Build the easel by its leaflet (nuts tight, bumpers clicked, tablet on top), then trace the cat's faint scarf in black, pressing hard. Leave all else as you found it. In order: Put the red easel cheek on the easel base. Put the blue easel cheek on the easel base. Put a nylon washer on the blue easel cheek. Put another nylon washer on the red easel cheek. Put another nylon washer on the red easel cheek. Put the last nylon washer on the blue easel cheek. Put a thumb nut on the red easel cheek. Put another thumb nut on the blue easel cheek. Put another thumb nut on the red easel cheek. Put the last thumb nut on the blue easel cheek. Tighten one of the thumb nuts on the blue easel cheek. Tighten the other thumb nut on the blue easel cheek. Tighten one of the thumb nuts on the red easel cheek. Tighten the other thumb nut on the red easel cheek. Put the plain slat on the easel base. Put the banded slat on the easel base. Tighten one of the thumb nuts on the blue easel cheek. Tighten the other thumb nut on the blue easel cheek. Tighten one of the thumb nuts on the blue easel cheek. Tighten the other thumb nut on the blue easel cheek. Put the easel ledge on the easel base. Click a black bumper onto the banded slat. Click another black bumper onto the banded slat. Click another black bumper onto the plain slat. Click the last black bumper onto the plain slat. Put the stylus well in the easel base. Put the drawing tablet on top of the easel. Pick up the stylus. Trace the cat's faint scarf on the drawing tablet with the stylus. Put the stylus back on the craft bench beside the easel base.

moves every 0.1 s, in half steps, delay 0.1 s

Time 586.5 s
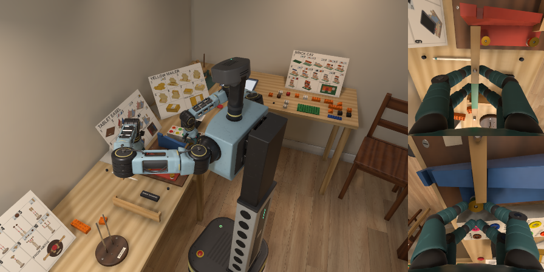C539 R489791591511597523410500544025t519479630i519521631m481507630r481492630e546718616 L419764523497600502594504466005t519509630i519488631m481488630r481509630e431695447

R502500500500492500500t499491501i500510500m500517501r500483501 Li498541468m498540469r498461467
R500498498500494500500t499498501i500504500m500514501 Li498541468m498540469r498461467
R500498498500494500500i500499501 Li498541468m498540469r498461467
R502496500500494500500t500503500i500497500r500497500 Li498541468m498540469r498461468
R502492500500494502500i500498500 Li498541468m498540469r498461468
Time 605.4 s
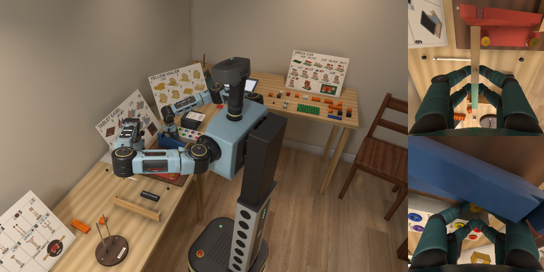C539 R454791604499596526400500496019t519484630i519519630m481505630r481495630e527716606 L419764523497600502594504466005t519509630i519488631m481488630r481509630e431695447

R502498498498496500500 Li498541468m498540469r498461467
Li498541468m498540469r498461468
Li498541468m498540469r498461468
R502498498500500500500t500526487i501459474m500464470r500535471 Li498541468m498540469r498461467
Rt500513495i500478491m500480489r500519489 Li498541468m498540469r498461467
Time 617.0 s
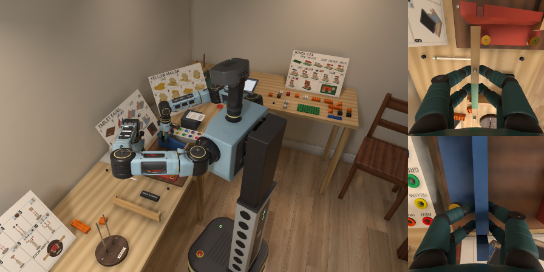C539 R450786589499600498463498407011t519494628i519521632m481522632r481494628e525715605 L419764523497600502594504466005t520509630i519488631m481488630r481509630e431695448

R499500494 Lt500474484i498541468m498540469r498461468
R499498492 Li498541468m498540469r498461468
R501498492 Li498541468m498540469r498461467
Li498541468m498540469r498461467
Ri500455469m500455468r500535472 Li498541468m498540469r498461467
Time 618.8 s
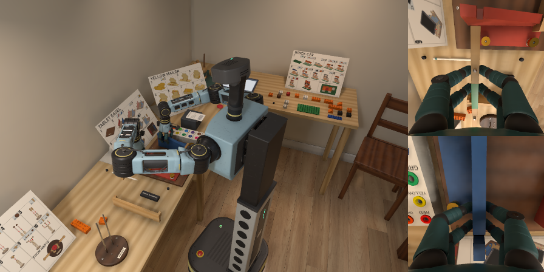C539 R450786588499600499464499407011t519491628i519518632m481518632r481491629e524715604 L419764523497600502594504466005t520509630i519488631m481488630r481509630e431695447

Li498541468m498540469r498461467
Rt500523487i500460475m500459475r500534475 Li498541468m498540469r498461467
Rt500511495i500480492m500479492r500517491 Li498541469m498540469r498461468
Rt500499500i500501500m500501500r500499500 Li498541469m498540469r498461468
Rt500497500i500503500m500503500r500497500 Li498541468m498540469r498461467
Rt500496500i500504500m500504500r500496500 Li498541468m498540469r498461467
Rt500489501i500509499m500509499r500488501 Li498541468m498540469r498461467
Rt500486502i500506499m500506499r500485501 Li498541469m498540469r498461468
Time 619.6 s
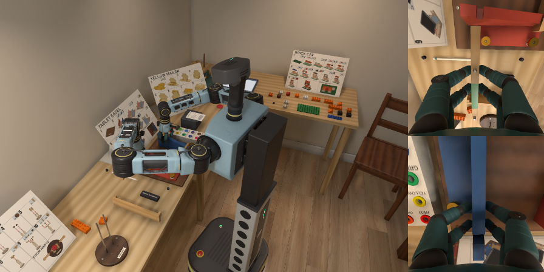C539 R450785588499600499465499407022t519484629i519523632m481523632r481485630e524715604 L419764523497600502594504466005t520509630i519488631m481488630r481509630e431695447

Rt500490502r500489501 Li498541469m498540469r498461468
Rr500495501 Li498541468m498540469r498461467
Ri500499500 Li498541468m498540469r498461467
Rm500499500 Li498541468m498540469r498461468
Li498541468m498540469r498461468
Li498541468m498540469r498461467
Li498541468m498540469r498461467
Li498541468m498540469r498461467
Li498541468m498540469r498461468
Li498541468m498540469r498461468
R502490500m500499500r500501500 Li498541468m498540469r498461467
R502460498502500500500 Li498541468m498540469r498461467
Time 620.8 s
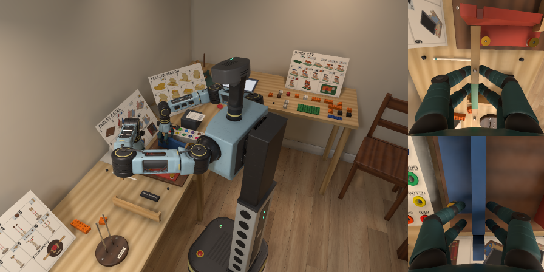C539 R450785588499600499464499407035t519474631i519526631m481526631r481474631e524715604 L419764523497600502594504466005t520509630i519488631m481488630r481509630e431695447

R502426496502502500500 Li498541468m498540469r498461467
R513398495502514502500 Li498541468m498540469r498461468
R524390496502532502500 Li498541468m498540469r498461468
R538404500504554504500 Li498541468m498540469r498461467
R548426501505572507500e541468532 Li498541468m498540469r498461467
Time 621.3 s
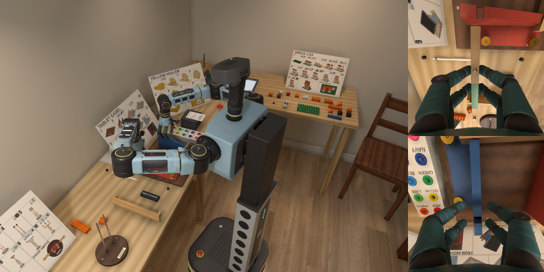C539 R451771587498600501458500409035t519474631i519526631m481525631r481475631e526709607 L419764523497600502594504466005t520509630i519488631m481488630r481509630e431695447

R556452501507582509500e541474530 Li498541468m498540469r498461467
R560468502507586507500 Li498541468m498540469r498461468
R560480502508588505500 Li498541468m498540469r498461468
R560488500508588505500 Li498541468m498540469r498461467
R560494500510588503500 Li498541468m498540469r498461467
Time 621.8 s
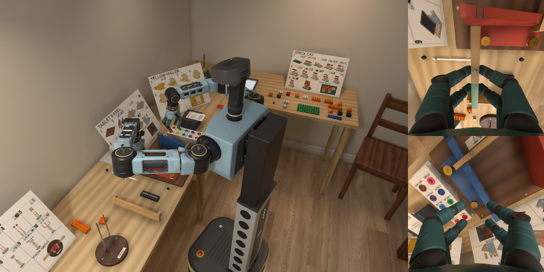C539 R461760588495600508416500446035t519474631i519526631m481525631r481475631e535704614 L419764523497600502594504466005t520509630i519488631m481488630r481509630e431695447

R560498500510588503500 Li498541468m498540469r498461467
R560500502510588501500 Li498541468m498540469r498461468
R558502502512588499500 Li498541468m498540469r498461468
R560506502510588497500e508502503 Li498541468m498540469r498461467
R560512502511586495500e508500503 Li498541468m498540469r498461467
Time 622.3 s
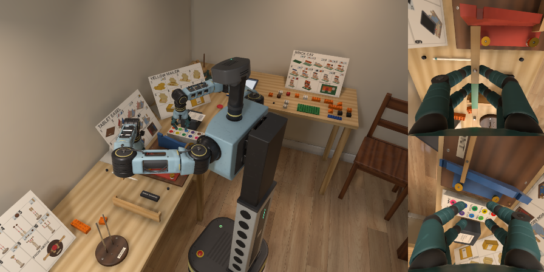C539 R475759589502598518401499514035t519474631i519526631m481525631r481475631e541705617 L419764523497600502594504466005t520509630i519488631m481488630r481509630e431695447

R562520502511586495500e516508506 Li498541468m498540469r498461467
R560534502511582495500e514518503 Li498541468m498540469r498461467
R554558501509574495500 Li498541468m498540469r498461468
R544578502505558494500 Li498541468m498540469r498461468
R528590503502536496500 Li498541468m498540469r498461467
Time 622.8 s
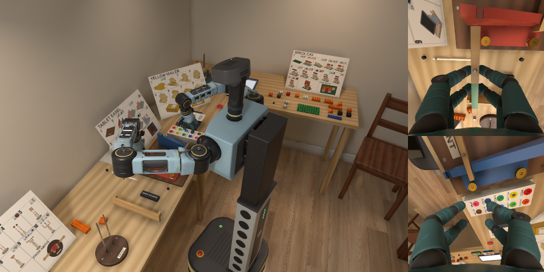C539 R487767589517597519426499567035t519474631i519526631m481525631r481475631e544709617 L419764523497600502594504466005t520509630i519488631m481488630r481509630e431695447

R516584500 Li498541468m498540469r498461467
R506554499 Li498541468m498540469r498461467
Li498541468m498540469r498461467
R502504498 Li498541468m498540469r498461467
Li498541468m498540469r498461467
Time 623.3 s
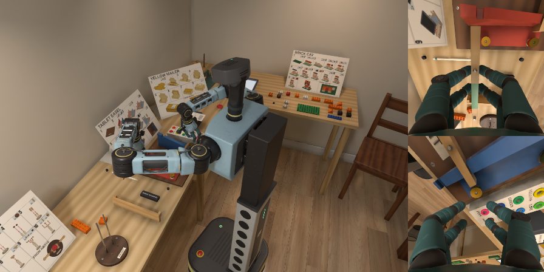C539 R490780589520596518434500575035t519474631i519526631m481525631r481475631e545714617 L419764523497600502594504466005t520509630i519488631m481488630r481509630e431695447

R502500500 Li498541468m498540469r498461467
Li498541468m498540469r498461467
Li498541468m498540469r498461467
Li498541468m498540469r498461468
Li498541468m498540469r498461468
Rt500501500i500499500 Li498541468m498540469r498461467
R502508498 Li498541468m498540469r498461467
R502524500 Li498541468m498540469r498461467
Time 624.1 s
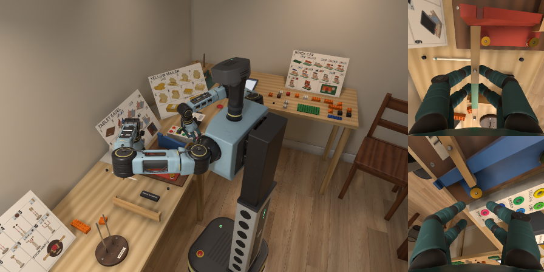C539 R490780589520596518434500575034t519475631i519525631m481525631r481475631e545714617 L419764523497600502594504466005t520509630i519488631m481488630r481509630e431695447

R502536500 Li498541468m498540469r499461467
R502544500 Li498541468m498540469r499461467
R502542498 Li498541468m498540469r499461467
R502536498 Li498541469m498540469r499461468
R502526500 Li498541469m498540469r499461468
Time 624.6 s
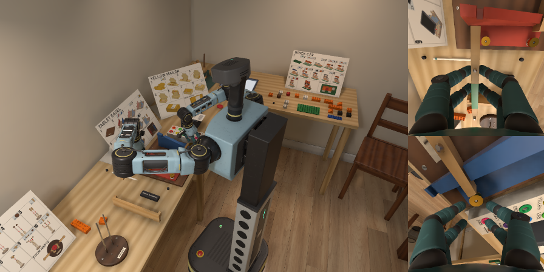C539 R490788590520596518434500575033t519475631i519525631m481525631r481475631e544717615 L419764523497600502594504466005t520509630i519488631m481488630r481509630e431695447

R502518500 Li498541468m498540469r499461467
R502510500 Li498541468m498540469r499461467
Li498541468m498540469r499461467
Li498541469m498540469r499461468
Li498541469m499540469r499461468
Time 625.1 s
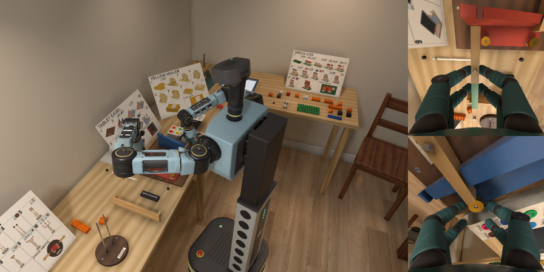C539 R490791590520596518434500575033t519475631i519525631m481525631r481475631e544719615 L419764523497600502594504466005t520509630i519488631m481488630r481509630e431695447

Li498541468m499540469r499461467
Li498541468m499540469r499461467
Rt500505500i500495500m500495500r500505500 Li498541468m499540469r499461467
R502500498500498500500 Li499541469m499540469r499461468
Rt500505500i500495500m500494500r500505500 Li499541469m499540469r499461468
R500500498500496500500t500505500i500495500m500494500r500505500 Li499541468m499540469r499461467
Rt500505500i500499500m500494500r500505500 Li499541468m499540469r499461467
Rt499500500m500495500r500505500 Li499541469m499540469r499461468
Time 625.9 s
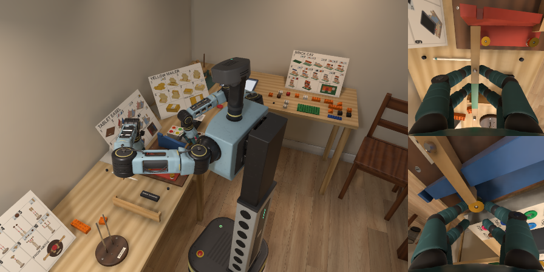C539 R490791589520596518433500574023t519481631i519521631m481518631r481481631e544719615 L419764523497600502594504466005t520509630i519488631m481488630r481509630e431695447

R502498500500498500500m500494500r500505500 Li499541469m499540469r499461468
R502498500500496500500m500495500r500505500 Li499541469m499540469r499461468
Rm500494500r500505500 Li499541468m499540469r499461467
R502500500m500494500r500505500 Li499541468m499540469r499461467
R502500500500498500500m500494500r500505500 Li499541469m499540469r499461468
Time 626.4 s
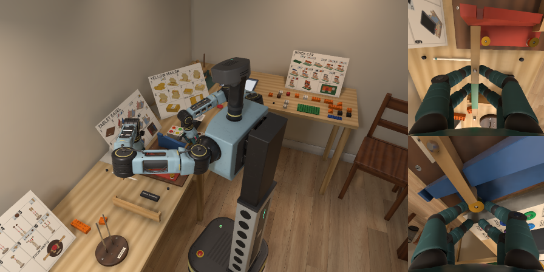C539 R490791590519596518431500573025t518480631i519521631m481510631r481489631e544718615 L419764523497600502594504466005t520509630i519488631m481488630r481509630e431695447

R502500500500496500500m500495500r500505500 Li499541469m499540469r499461468
R500498500500492500500r500505500 Li499541469m499540469r499461468
R500498500500478502500t500509497i500487496m500488494r500511495e498490502 Li499541468m499540469r499461467
R498498502500466502500t500520491i500470486m500473482r500526483 Li499541468m499540469r499461467
R498500502500456500500t500529484i500458473m500462467r500537469 Li499541469m499540469r499461468
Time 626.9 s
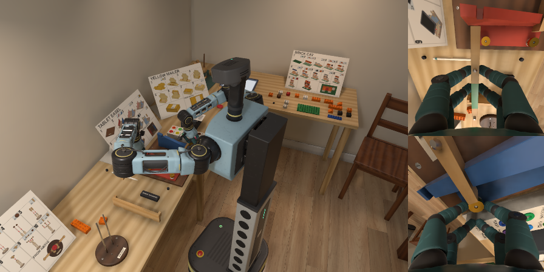C539 R490791590519596519428500569023t518481631i519520631m481506632r481493631e544718615 L419764523497600502594504466005t520509630i519488631m481488630r481509630e431695447

R498498502500452500500t500529484i500457471m500461466r500538467 Li499541469m499540469r499461468
R496498502500452500500 Li499541469m499540469r499461468
R496498502500450500500i500457470r500537468 Li499541468m499540469r499461467
R497498506500452500500 Li499541468m499540469r499461467
R497498506500452500500i500458471 Li499541469m499540469r499461468
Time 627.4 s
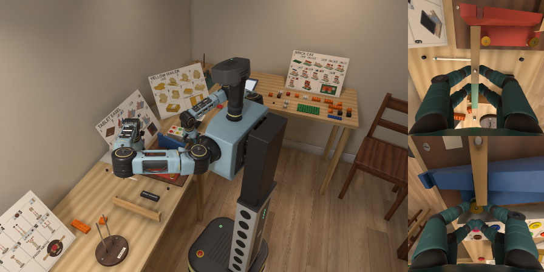C539 R488791590511596524409500541018t519484630i519518631m481504630r481495630e545716616 L419764523497600502594504466005t520509630i519488631m481488630r481509630e431695447

R497498506500452500500 Li499541469m499540469r499461468
R497498508500450498500e504486504 Li499541469m499540469r499461468
R497498510500452498500e507484507 Li499541469m499540469r499461468
R499498512500456500500i500461473e506484505 Li499541469m499540469r499461468
R499498514502470500500e508492505 Li499541469m499540469r499461468
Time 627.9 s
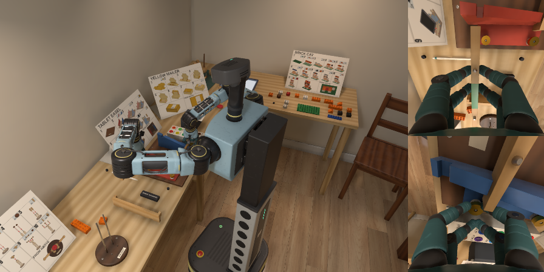C539 R487791589502597526400501506014t519485629i519515630m481504630r481495630e546714617 L419764523497600502594504466005t520509630i519488631m481488630r481509630e431695447

R501498514e504494502 Li499541469m499540469r499461468
R501498514502496500500 Li499541469m499540469r499461468
Li499541469m499540469r499461468
Li499541469m499540469r499461468
R502500502500500500500 Li499541469m499540469r499461468
Li499541469m499540469r499461468
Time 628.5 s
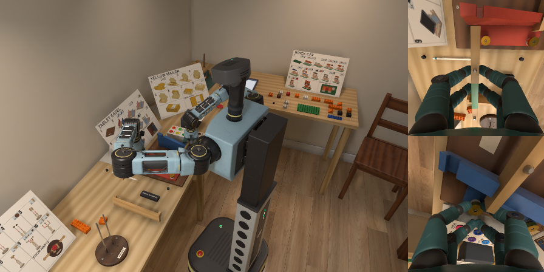C539 R487791589499597525400501494013t520485629i519515630m481504630r481495630e546713617 L419764523497600502594504466005t520509630i519488631m481488630r481509630e431695448

Li499541469m499540469r499461468
Li499541469m499540469r499461468
Li499541469m499540469r499461468
R502498500500500500500 Li499541469m499540469r499461468
Rr500536468 Li499541469m499540469r499461468
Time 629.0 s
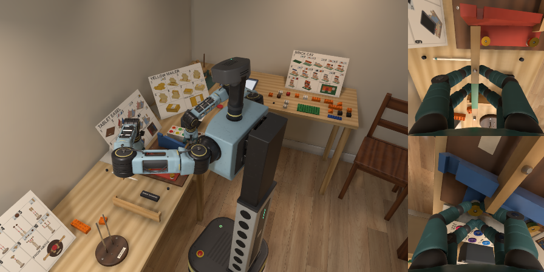C539 R486791589500597525400501496012t520486629i519514629m481504630r481495630e546714617 L419764523497600502594504466005t520509630i519488631m481488630r481509630e431695447

Rm500463467r500535468 Li499541469m499540469r499461468
Ri500464475m500464466 Li499541469m499540469r499461468
R502498500500500500500r500534468 Li499541469m499540469r499461468
Rm500466467r500534469 Li499541469m499540469r499461468
Rr500533469 Li499541469m499540469r499461468
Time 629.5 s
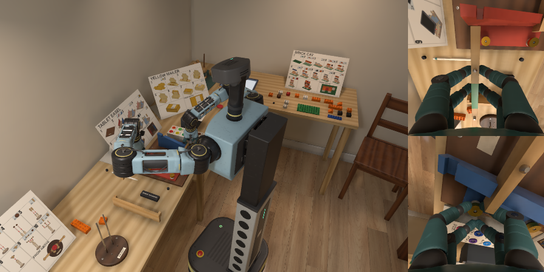C539 R486791589501597523400502498011t520486629i519513629m481503629r481494629e546714617 L419764523497600502594504466005t520509630i519488631m481488630r481509630e431695447

Rm500468468r500532470 Li499541469m499540469r499461468
R502498502t499518491i500473484m500477480r500523481 Li499541469m499540469r499461468
R503498508506494503500t500505498i500492497m500497497r500503497 Li499541469m499540469r499461468
R503496514508494503500t500499500i500501500m500508501r500492501 Li499541469m499540469r499461468
R502498516508496503500t500497500i500503500m500510502r500489502 Li499541469m499540469r499461468
R503498514506500503500t499495500i500504500m500513502r500487502 Li499541469m499540469r499461468
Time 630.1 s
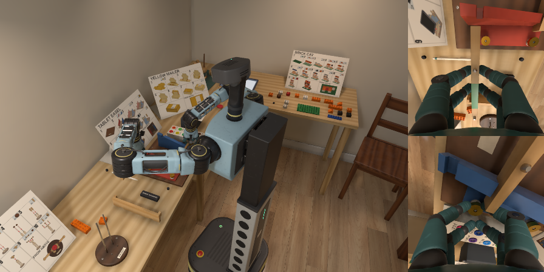C539 R487791589500597525400501496018t521483629i519517630m481509628r481489628e546714617 L419763523497600502594504466005t520509630i519488631m481488630r481509630e431695447

R503500510502504502500t499490501i500508500m500519502r500483502 Li499541469m499540469r499461468
R504500504502506500500t499490502i500510501m500515502r500487502 Li499541469m499540469r499461468
R504500500500506500500t499492502r500492502 Li499541469m499540469r499461468
R504498498500510500500t499501501i500502501m500504501r500497501 Li499541469m499540469r499461468
R506498497500528500500i500498500m500501500 Li499541469m499540469r499461468
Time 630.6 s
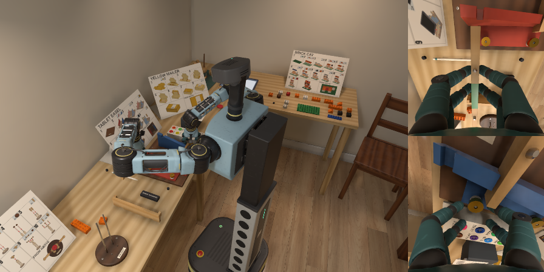C539 R487791591500596526400500500039t519472631i519527631m481527631r481473631e547714617 L419764523497600502594504466005t520509630i519488631m481488630r481509630e431695447

R508498497500550500500m500499500r500501500 Li499541469m499540469r499461468
R508500497502564500500 Li499541469m499540469r499461468
R508500497502570500500 Li499541469m499540469r499461468
R509500495502570500500m500499500r500501500e487510493 Li499541469m499540469r499461468
R511498495500572502500e492508495 Li499541469m499540469r499461468
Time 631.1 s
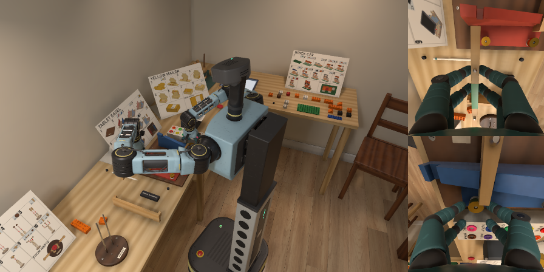C539 R488791590510596525407500537034t519475631i519525631m481526631r481473631e545716616 L419764523497600502594504466005t520509630i519488631m481488630r481509630e431695447

R511498495500572502500m500499500r500501500 Li499541469m499540469r499461468
R509498495500566500500 Li499541469m499540469r499461468
R506500497500544500500m500499500r500501500 Li499541469m499540469r499461468
R504500496500522500500 Li499541469m499540469r499461468
Li499541469m499540469r499461468
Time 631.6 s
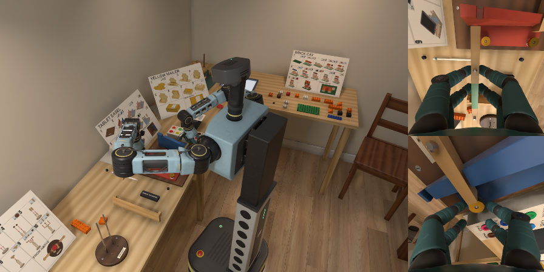C539 R490791589520596518433500574033t519475631i519525631m481525631r481475631e544718615 L419764523497600502594504466005t520509630i519488631m481488630r481509630e431695447

Li499541469m499540469r499461468
Li499541469m499540469r499461468
Rt500501500m500499500 Li499541469m499540469r499461468
Rt500505500i500496500m500495500r500504500 Li499541469m499540469r499461468
R502498500500498500500t500505500 Li499541469m499540469r499461468
Rt500505500i500496500m500495500r500504500 Li499541469m499540469r499461468
R502498500500496500500t500505500i500496500m500496500r500504500
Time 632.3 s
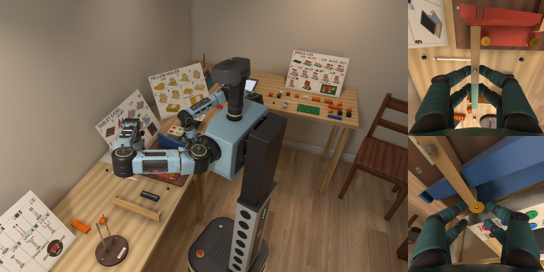C539 R490791589520596518433500575026t519479631i519522631m481521631r481478631e544718615 L419764523497600502594504466005t520509630i519488631m481488630r481509630e431695447

Rt500505500i500501500m500496500r500504500
Rt500501500m500496500r500504500
R502500500500498500500m500496500r500504500
R500500500500496500500m500496500r500504500
Rm500496500r500504500
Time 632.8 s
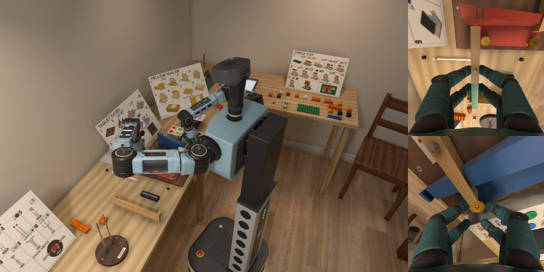C539 R490791589519596518432500573025t519482632i519523631m481516631r481483631e544718615 L419763523497600502594504466005t520509630i519488631m481488630r481509630e431695447

Rm500501500r500504500
R502498500502498500500r500504500
R502498500502496500500m500502500r500504500
R500500500500486500500r500504500
R500500502500474500500r500504500
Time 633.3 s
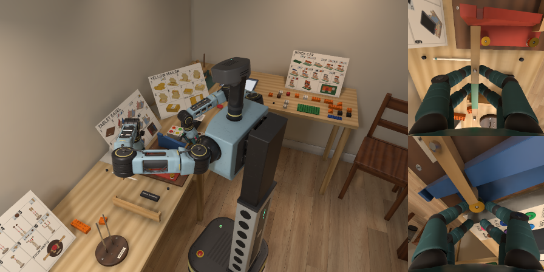C539 R490791589519596519430500572025t519481632i519523631m481515631r481488631e544718615 L419764523497600502594504466005t520509630i519488631m481488630r481509630e431695447

R498500502500462500500r500504500
R498500504500454500500r500504500
R498500504500452500500r500504500
R498500504500452500500t500509497i500489497m500489496r500509496
R496498502500452500500t500520491i500472488m500473486r500524484e502486504
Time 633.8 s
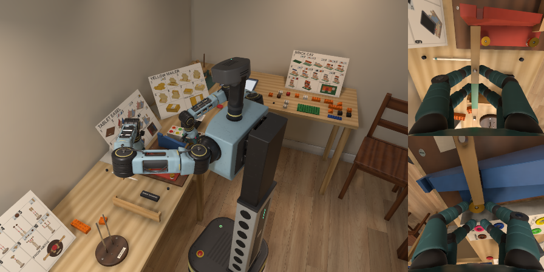C539 R489791590514596523414500551025t519481632i519523631m481515631r481494631e545717616 L419764523497600502594504466005t520509630i519488631m481488630r481509630e431695447

R496498502500452500500t500529484i500459476m500462474r500534472
R496498502500452500500t500530483i500459474m500465473r500533471
R494498501500452500500
R494498501498452500500t499529484m500465474
R494498499498450500500i500459473
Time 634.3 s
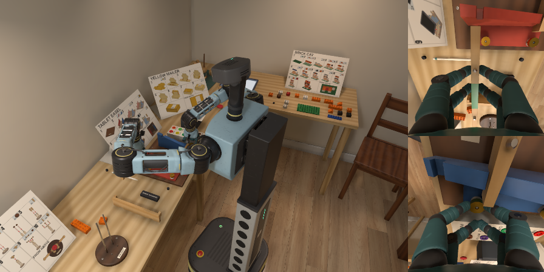C539 R488791591505596526402500518019t520484630i519520630m481508629r481499628e546715616 L419763523497600502594504466005t520509630i519488631m481488630r481509630e431695447

R496498502500460500500
R497498506
hold
hold
hold
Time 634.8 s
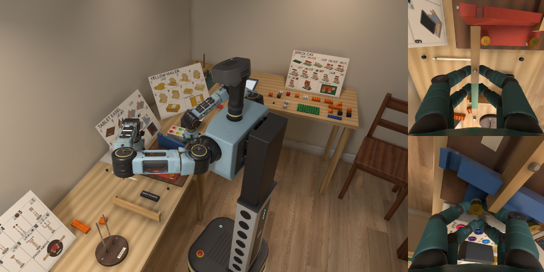C539 R487791590499596526400501493017t520485630i519518630m481508629r481499628e547714617 L419764523497600502594504466005t520509630i519488631m481488630r481509630e431695447

R502500500500500500500
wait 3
R502500500
hold
Rm500466474
Rm500467474r500531471
R502500500t499527485r500530472
Rm500468474r500529472
Rm500469474
Ri500461475m500470474r500528473
Rm500471475r500527474
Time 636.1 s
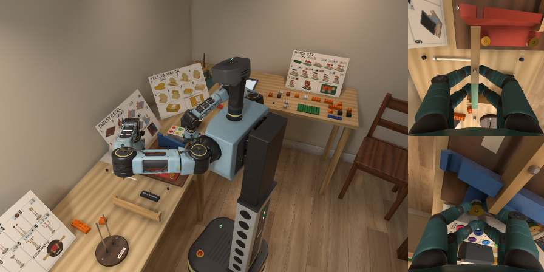C539 R487791589499597526400501494015t519486630i519517629m481508627r481499626e547714617 L419764523497600502594504466005t520509630i519488631m481488630r481509630e431695447

R502498504t499514494i500478490m500486490r500512489
R501496508502504500500t500499500i500501500m500506501r500494501
R499496512t500498500i500502500m500509502r500491501
R499498510502506500500t500497500i500503500m500511502r500490502
R501498506500506502500t500493500i500507500m500513502r500483503
R502500502500508502500t499492500i500509500m500511502r500483503
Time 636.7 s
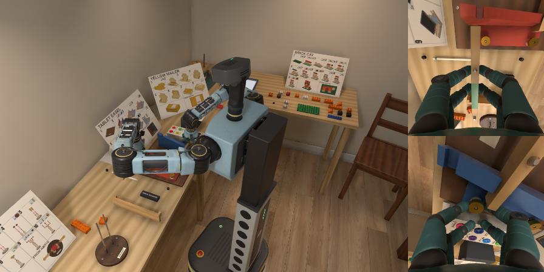C539 R487791590500596526400501496024t519481630i519521630m481517628r481490627e547714617 L419763523497600502594504466005t520509630i519488631m481488630r481509630e431695447

R504500500500508500500t499492501i500506501m500508503r500486503
Rt499498501i500499501
R504498498500518500500t500501501i500497501
R506498499500538500500r500499501
R508498497502558500500i500499500m500499500
